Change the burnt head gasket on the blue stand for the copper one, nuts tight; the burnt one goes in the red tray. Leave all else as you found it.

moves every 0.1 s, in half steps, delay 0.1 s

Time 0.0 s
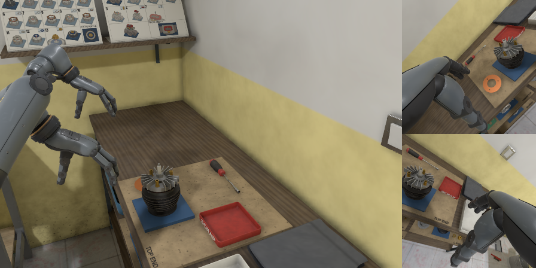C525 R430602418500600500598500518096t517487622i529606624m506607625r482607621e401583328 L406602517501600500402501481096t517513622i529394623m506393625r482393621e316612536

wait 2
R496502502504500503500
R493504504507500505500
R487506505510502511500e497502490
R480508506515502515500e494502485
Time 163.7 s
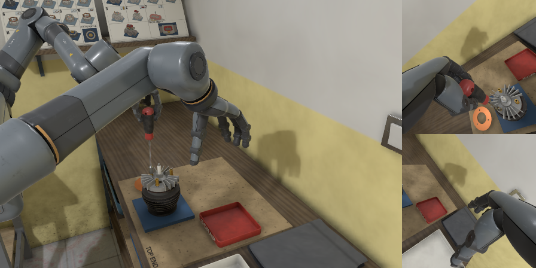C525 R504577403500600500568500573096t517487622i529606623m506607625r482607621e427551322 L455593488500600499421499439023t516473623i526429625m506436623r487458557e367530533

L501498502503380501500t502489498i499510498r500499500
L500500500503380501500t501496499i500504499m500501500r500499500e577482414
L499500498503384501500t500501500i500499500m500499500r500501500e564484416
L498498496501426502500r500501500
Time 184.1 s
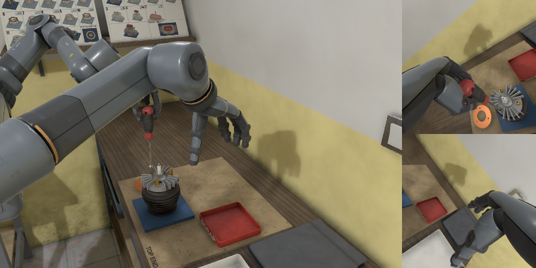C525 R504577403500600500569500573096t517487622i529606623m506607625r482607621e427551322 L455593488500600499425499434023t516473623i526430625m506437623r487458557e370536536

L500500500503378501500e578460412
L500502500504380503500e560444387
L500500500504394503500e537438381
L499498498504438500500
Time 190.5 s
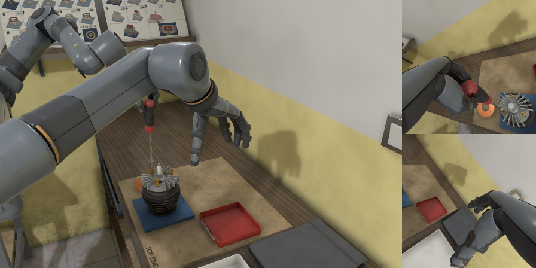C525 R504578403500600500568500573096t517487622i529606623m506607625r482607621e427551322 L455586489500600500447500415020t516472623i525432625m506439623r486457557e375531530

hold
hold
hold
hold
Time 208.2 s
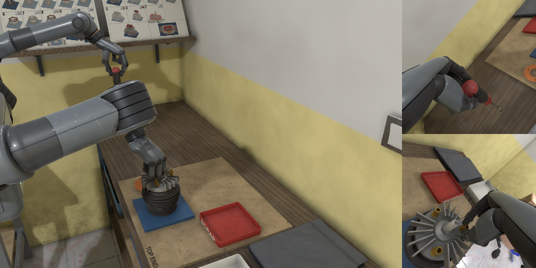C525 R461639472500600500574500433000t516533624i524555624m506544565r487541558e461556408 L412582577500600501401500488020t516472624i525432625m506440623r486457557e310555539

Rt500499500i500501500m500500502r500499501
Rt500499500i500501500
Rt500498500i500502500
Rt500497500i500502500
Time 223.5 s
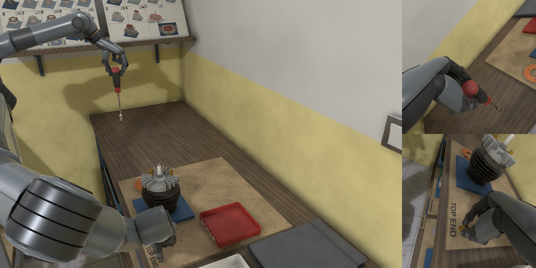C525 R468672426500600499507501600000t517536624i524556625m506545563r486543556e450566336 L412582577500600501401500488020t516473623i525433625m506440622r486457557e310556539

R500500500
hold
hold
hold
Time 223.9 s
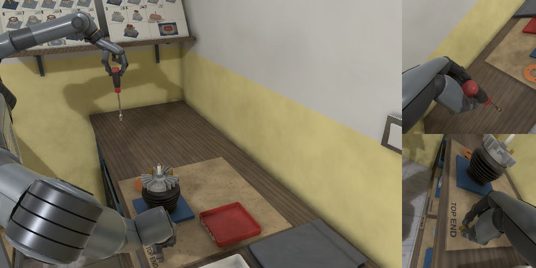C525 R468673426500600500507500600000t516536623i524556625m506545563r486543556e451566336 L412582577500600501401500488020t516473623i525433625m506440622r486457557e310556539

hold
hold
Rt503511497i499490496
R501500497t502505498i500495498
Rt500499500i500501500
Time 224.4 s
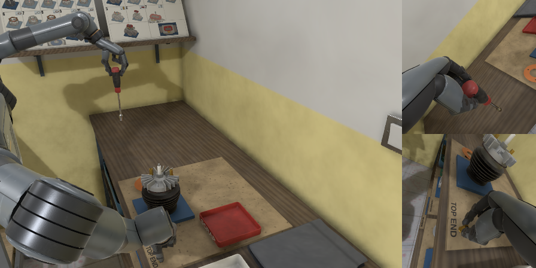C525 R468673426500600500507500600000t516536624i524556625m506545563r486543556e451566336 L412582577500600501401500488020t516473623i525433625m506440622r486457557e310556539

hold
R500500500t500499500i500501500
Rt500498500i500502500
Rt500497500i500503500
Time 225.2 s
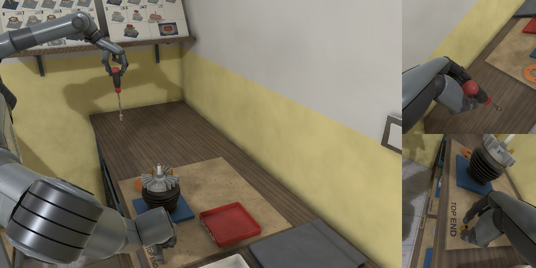C525 R468673426500600500507500600006t516530624i525561625m506544567r487541559e451566336 L412582577500600501401500488020t516473624i525433625m506440623r486457557e310556539

Rm500499505
Rr500499503
R500492500m500500502
R500476500r500500501
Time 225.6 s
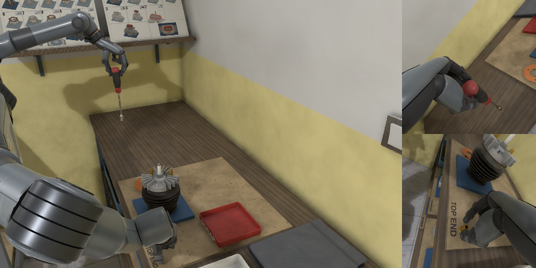C525 R468673426500600500507500600006t517530624i525562625m506543574r487540565e451566336 L412582577500600501401500488020t516473624i525433625m506440623r486457557e310556539

R500448504500506500500
R499418512501516502500
R500404530501522502500
R501406554500524500500
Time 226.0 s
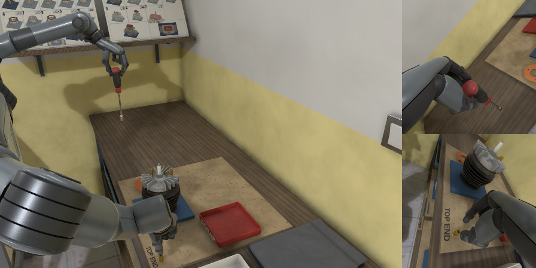C525 R468662427500600500512500599006t517530624i525562625m506544575r487540566e447560334 L412582577500600501401500488020t516473624i525433625m506440623r486457557e310556539

R502412569500524500500
R505414574500524500500
R506414576498524501500e525470543
R505414574498526501500e526462554
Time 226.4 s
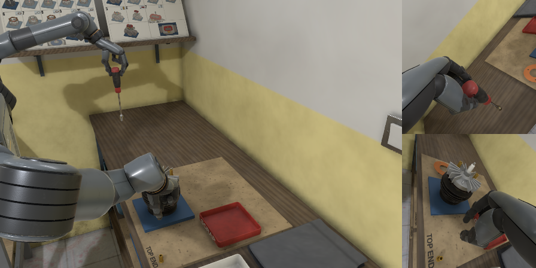C525 R469642440500600500530500595006t517530624i525562625m506544575r487540566e448556336 L412582577500600501401500488020t516473624i525433625m506440623r486457557e310556539

R503426580500526500500
R504442588502526499500
R507466598500524500500
R509488608500524500500
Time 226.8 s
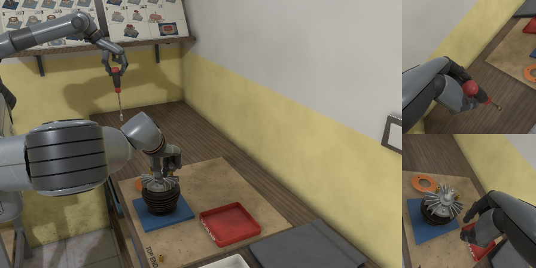C525 R470626458500600500548500588006t517530624i525562625m506544575r487540566e455550350 L412582577500600501401500488020t516473624i525433625m506440623r486457557e310556539

R508502609500524500500e535498617
R506508601501524497500e523502612
R503520571501516497500
R502538533
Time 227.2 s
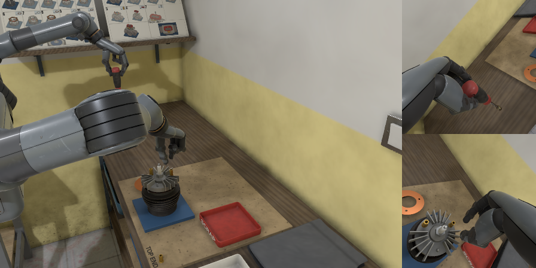C525 R472625481499600500563501577006t517530624i525562625m506544575r487540566e462549375 L412582577500600501401500488020t516473624i525433625m506440623r486457557e310556539

R501536506502502499500
R503518496
hold
hold
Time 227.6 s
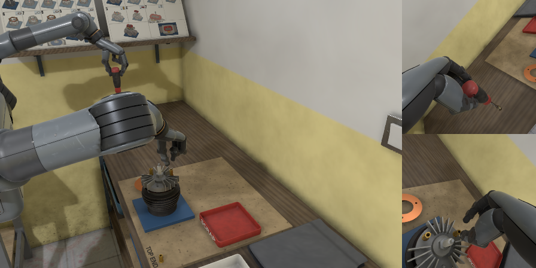C525 R472631486500600500566500575006t517530624i525562625m506544575r487540566e464553381 L412582577500600501401500488020t516473624i525433625m506440623r486457557e310556539

R497504499
R498518496
R499532494500498500500
R500534496
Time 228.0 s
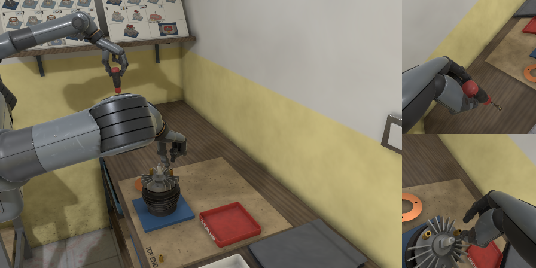C525 R472633485500600500566500575006t517530624i525562625m506544575r487540566e464554380 L412582577500600501401500488020t516473624i525433625m506440623r486457557e310556539

R501530497t500503500i500497500
R500518500t500505500i500495500
Rt500505500
Rt500505500i500495500
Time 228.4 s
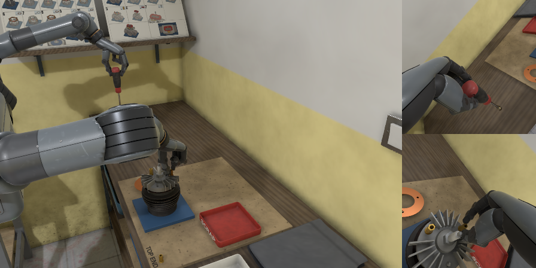C525 R472639485500600500565500576003t517533624i525560625m506544575r487540566e466558381 L412582577500600501401500488020t516473624i525433625m506440623r486457557e310556539

Rt500505500i500499500
Rt500501499i500498499
Rt501504498i500494497m500500499
Rt501508497i499489496m500500497r500500497
Rt501510497i499488496
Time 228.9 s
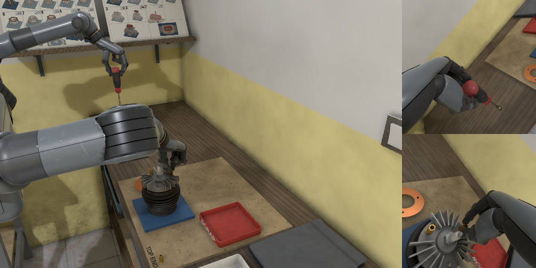C525 R472639485500600500565500576000t517536623i525558625m506544575r487540566e466558381 L412582577500600501401500488020t516473624i525433625m506440623r486457557e310556539

Rm500500497r500500497
Ri499490496m500500497r500500497
Rm500500497r500500497
Rm500500497r500500497
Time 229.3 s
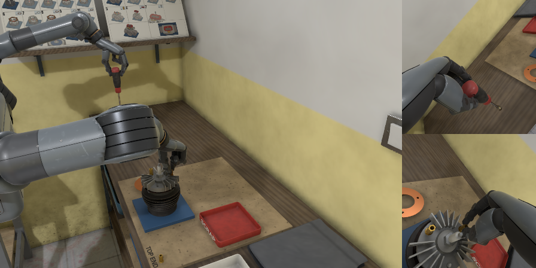C525 R472639485500600500565500576000t516537623i524557625m506544571r487541562e466558381 L412582577500600501401500488020t516473624i525433625m506440623r486457557e310556539

R499498498500494500500e497490499
R500498500500466500500t502509497m500500497r500501497e496486488
R500498500500436500500
R500498500501432502500m500500497r500501498
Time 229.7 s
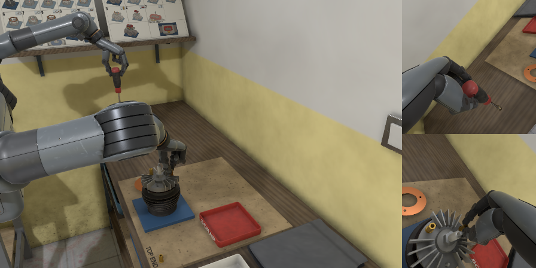C525 R472639485500600500557500582000t516537623i524557625m506544567r487541559e465556380 L412582577500600501401500488020t516473624i525433625m506440623r486457557e310556539

R500498500501440502500e487456514
R500498500500444500500m500501498r500501499 Lt504485496i499512497
R501496502502450499500
R501496502502454499500e507522501
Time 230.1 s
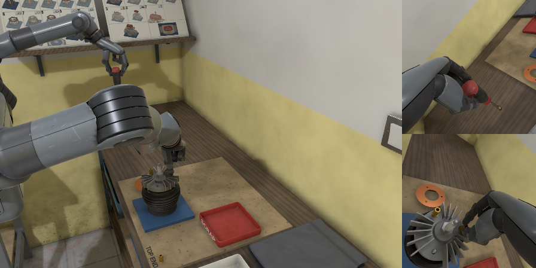C525 R472639485500600500513501599000t516537623i524557625m506544564r487542557e463548382 L412582577500600501401500489020t516473624i525433625m506440623r486457557e310555539

R499496503500454500500e522566482
R500496500500446500500e526590484
R500498500500432500500
R498500501500420500500
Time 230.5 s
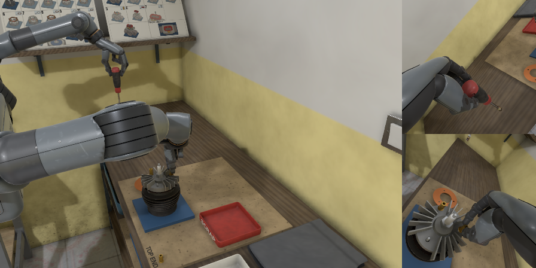C525 R473639486500600500477500597000t516536623i524556624m506545564r486543557e466559381 L412582577500600501401500488020t517472624i525432625m506440623r486457557e310556539

R497498504500416500500
R496500502500416500500
R496500502502416499500e491530573
R497500499500432500500t504510497i499491497
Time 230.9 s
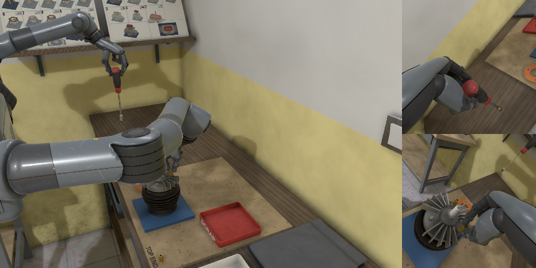C525 R472638486500600500426500567000t516536623i524556624m506545564r486543557e468573389 L412582577500600501401500488020t517472624i525432625m506440623r486457557e310556539

R498498501499466498500
R500496500499490498500
R501490497
R501486497
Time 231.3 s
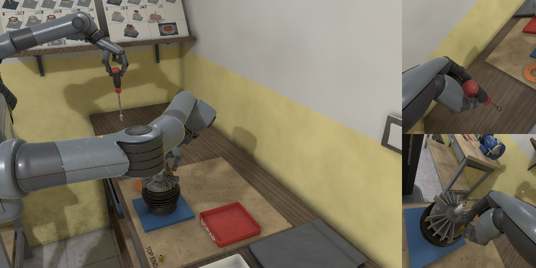C525 R472638487500600500409499541000t516536623i524556625m506545564r486543557e466576398 L412582577500600501401500488020t517472624i525432625m506440623r486457557e310556539

R501484497
R500486500
hold
Lt502486496
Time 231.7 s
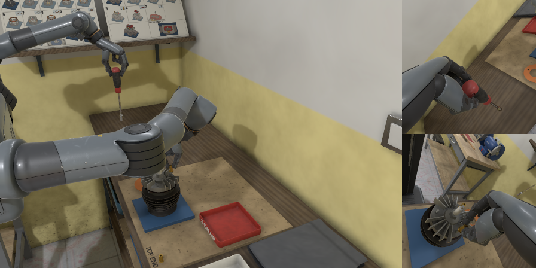C525 R472635486500600500409500541000t517536623i524557625m506545564r486543557e466574398 L412582577500600501401500488020t517472624i525432625m506440623r486457557e310556539

hold
hold
R499454494
R497416481500506500500e504454473
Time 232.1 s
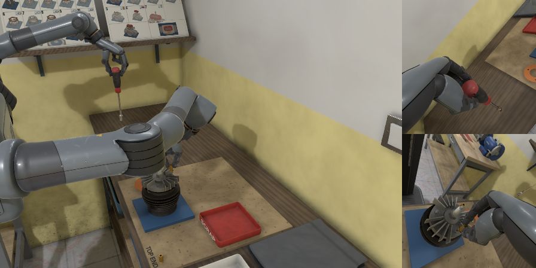C525 R472635486500600500409500541000t517536623i524557625m506545564r486543557e466574398 L412582577500600501401500488020t517472624i525432625m506440623r486457557e310556539

R493430443500522500500
R485472404500540500500
R482494380498550501500
R483504378499552503500e470468344
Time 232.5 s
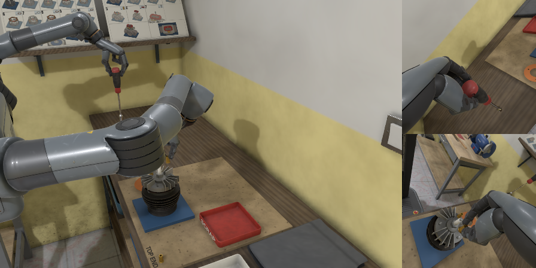C525 R470622476501600500417500555000t517536623i524557625m506545564r486543557e467566381 L412582577500600500401500488020t516472624i525432625m506440623r486457557e310556539

R483522391499550503500
R484546409498550501500
R488576430498550501500
R493598443498550501500
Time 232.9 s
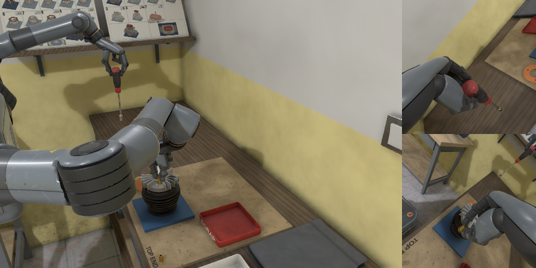C525 R467627452500600500444500583000t517536623i524557625m506545564r486543557e459561350 L412582576500600501401500489020t516472624i525432625m506440623r486457557e310556539

R494608446500550500500
R494608446500548500500
R494608454500542500500e484524470
R492608463500536500500e494538485
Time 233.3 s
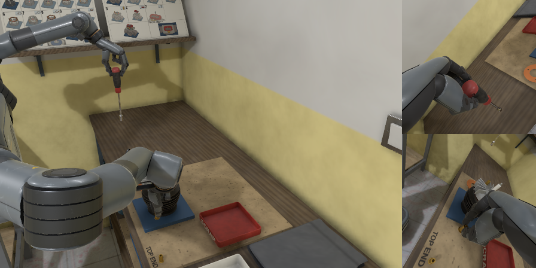C525 R465649440500600500478500598000t517536623i524557625m506545564r486543557e452565338 L412582577500600500401500488020t516472624i525432625m506440623r486457557e310556539

R494596480502520499500e504542495
R497576495
R500544500
hold
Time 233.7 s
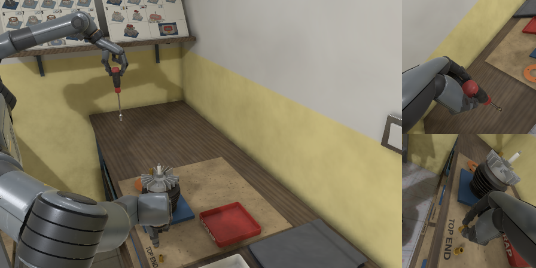C525 R463670435499600500495500600000t517536623i524557625m506545564r486543557e452573337 L412582577500600501401500488020t516472624i525432625m506440623r486457557e310556539

hold
hold
hold
R502500499
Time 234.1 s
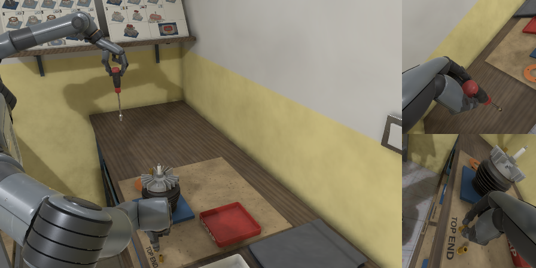C525 R463672435500600500494500600000t517536623i524557625m506545564r486543557e453574338 L412582577500600501401500488020t516472624i525432625m506440623r486457557e310556539

R502502499
R502508499
R500510500
R500510500500502500500
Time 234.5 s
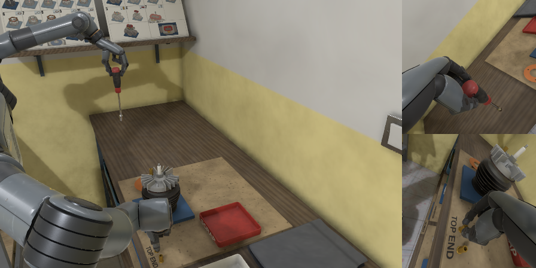C525 R464672435500600500494500600000t517536623i524557625m506545564r486543557e453575338 L412582577500600501401500488020t516472624i525432625m506440623r486457557e310556539

R500500500500500500500
hold
hold
R499500498
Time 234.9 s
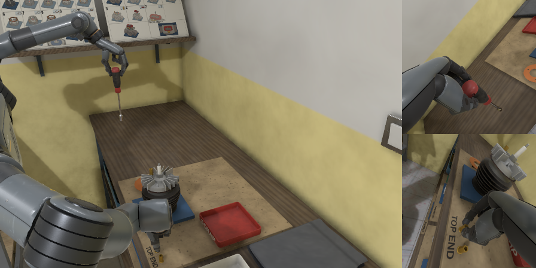C525 R464673435500600500494500600000t517536623i524556625m506545564r486543557e453575338 L412582577500600501401500488020t516472624i525432625m506440623r486457557e310556539

hold
hold
Rt502507498i499493497
R500500500500502500500t501502499i500498499
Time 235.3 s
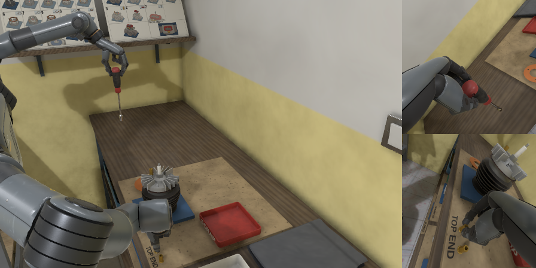C525 R464673435500600500494500600000t517536623i524556625m506545564r486543557e453575338 L412582577500600501401500488020t516472624i525432625m506440623r486457557e310556539

Rt500499500i500501500
Rt500499500i500501500
Rt500498500i500502500
R500500500t500498500i500502500
